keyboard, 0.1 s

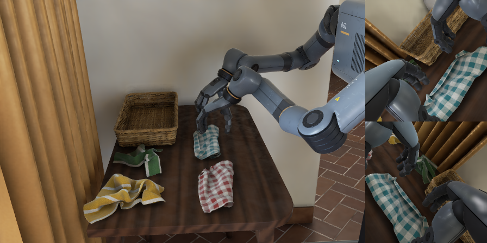R 95 541 1320, -1 100 0, -93 0 -36, 64, tips 17 6 124, 27 87 124, 6 87 124, -16 87 121. L 94 546 1181, 0 100 0, 93 0 -36, 64, tips 16 -7 123, 27 -87 125, 6 -87 125, -16 -87 121. Base. Camera 648, -2 40 92, 100 4 0

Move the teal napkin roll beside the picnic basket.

R> a1 f11 z6 thumb 0 -3 0 index 0 3 0 middle 0 3 0 ring 0 2 0 L> f11 w1
